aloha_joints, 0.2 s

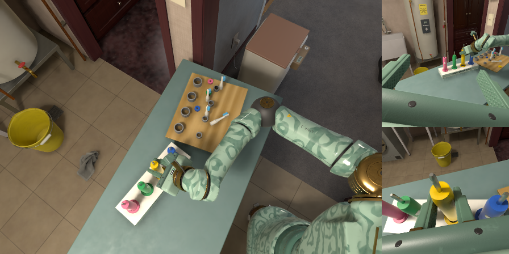R joints 80 41 -74 105 56 -105 -67, 642 -244 1002, 77 -28 -58, -34 -94 0, 27. L joints 15 62 24 136 -89 53 -42, 427 233 1208, 60 -79 -7, -78 -57 -28, 110. Torso joints 291. Base. Camera 487 -94 1781, 7 -35 -93, -99 -11 -3
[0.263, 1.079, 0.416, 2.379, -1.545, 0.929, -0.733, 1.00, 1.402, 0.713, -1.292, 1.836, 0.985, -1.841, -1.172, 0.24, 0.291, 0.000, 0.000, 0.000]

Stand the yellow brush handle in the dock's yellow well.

[0.263, 1.079, 0.417, 2.379, -1.545, 0.929, -0.734, 1.00, 1.392, 0.714, -1.297, 1.836, 0.969, -1.830, -1.169, 0.00, 0.291, 0.000, 0.000, 0.000]
